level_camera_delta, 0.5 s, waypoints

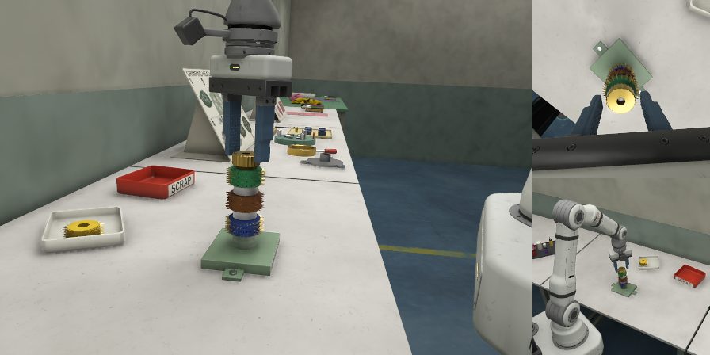R -22 101 534, 0 100 -1, -70 1 71, 49. Camera 254, 1 25 97, 100 -4 0

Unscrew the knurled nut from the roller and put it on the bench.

R501502500500581499500
